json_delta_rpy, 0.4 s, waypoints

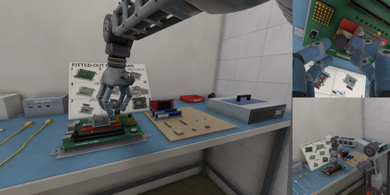R 734 139 85, 18 9 -98, -47 88 0, 33, tips 19 -25 147, 18 24 147, -18 24 147, -18 -24 147. Base. Head -19 12. Camera 305 160 214, 92 -32 -21, -32 -95 0

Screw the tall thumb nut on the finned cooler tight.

{"arm": {"position": {"x": -12.9, "y": 9.1, "z": -2.9}, "rotation": {"roll": 0.0, "pitch": 0.0, "yaw": 56.0}, "thumb": {"thumb_x": 0.0, "thumb_y": 0.2, "thumb_z": 0.0}, "index": {"index_x": 0.0, "index_y": 0.6, "index_z": -0.1}, "middle": {"middle_x": 0.0, "middle_y": -0.6, "middle_z": 0.3}, "ring": {"ring_x": 0.0, "ring_y": -0.1, "ring_z": -0.1}}, "base": {"forward": 0.0, "left": 0.1, "turn_left": 0.0}, "head": {"pan": 0.0, "tilt": 0.1}}
